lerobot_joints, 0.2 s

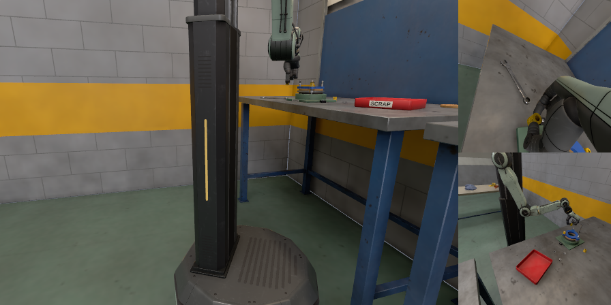R joints -85 17 95 1 -76 -1, 114 607 949, 0 -1 -100, 7 100 -1, 6, tips 23 38 128, 24 72 131, 8 53 77, -13 51 68. Torso joints 746. Base. Camera 141 -896 942, -23 94 -26, 97 24 1
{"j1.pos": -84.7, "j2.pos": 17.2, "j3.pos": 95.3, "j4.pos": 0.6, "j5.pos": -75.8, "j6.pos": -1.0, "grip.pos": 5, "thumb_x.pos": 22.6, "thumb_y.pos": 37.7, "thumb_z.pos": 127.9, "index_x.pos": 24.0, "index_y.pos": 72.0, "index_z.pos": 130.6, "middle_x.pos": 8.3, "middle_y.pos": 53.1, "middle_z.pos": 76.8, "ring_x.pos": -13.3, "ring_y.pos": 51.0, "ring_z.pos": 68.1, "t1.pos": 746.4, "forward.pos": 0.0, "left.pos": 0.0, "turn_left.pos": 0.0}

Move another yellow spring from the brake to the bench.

{"j1.pos": -87.1, "j2.pos": 15.7, "j3.pos": 91.2, "j4.pos": 0.8, "j5.pos": -69.7, "j6.pos": -1.2, "grip.pos": 0, "thumb_x.pos": 22.8, "thumb_y.pos": 43.6, "thumb_z.pos": 125.5, "index_x.pos": 25.3, "index_y.pos": 65.4, "index_z.pos": 127.7, "middle_x.pos": 8.3, "middle_y.pos": 53.3, "middle_z.pos": 76.5, "ring_x.pos": -13.3, "ring_y.pos": 50.7, "ring_z.pos": 68.3, "t1.pos": 746.5, "forward.pos": -0.1, "left.pos": 0.0, "turn_left.pos": 0.0}
